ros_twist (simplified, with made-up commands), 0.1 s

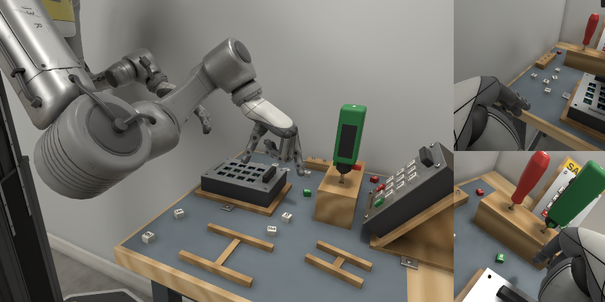R 556 -163 965, -3 6 -100, 81 -58 -6, 74, tips 9 -10 133, 17 113 134, 7 47 81, -11 44 71. L 377 75 980, 5 -59 -81, -98 -17 6, 104, tips 9 10 133, 25 -112 135, 6 -113 135, -11 -113 131. Base. Camera 361 -742 1230, 15 92 -36, 99 -16 1

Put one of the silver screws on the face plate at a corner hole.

right_twist: {linear: {x: 0.007, y: 0.005, z: 0.021}, angular: {x: 0.00, y: 0.01, z: 0.04}}
right_gripper: {position: 0.069}
right_thumb: {thumb_x: 0.004, thumb_y: 0.037, thumb_z: 0.004}
right_index: {index_x: -0.004, index_y: -0.025, index_z: 0.005}
right_middle: {middle_x: 0.000, middle_y: 0.000, middle_z: 0.000}
right_ring: {ring_x: 0.000, ring_y: 0.000, ring_z: 0.000}
left_twist: {linear: {x: 0.000, y: 0.000, z: 0.000}, angular: {x: 0.00, y: 0.00, z: 0.00}}
left_gripper: {position: 0.104}
left_thumb: {thumb_x: 0.000, thumb_y: 0.000, thumb_z: 0.000}
left_index: {index_x: 0.000, index_y: 0.000, index_z: 0.000}
left_middle: {middle_x: 0.000, middle_y: 0.000, middle_z: 0.000}
left_ring: {ring_x: 0.000, ring_y: 0.000, ring_z: 0.000}
cmd_vel: {linear: {x: 0.000, y: 0.000}, angular: {z: 0.00}}
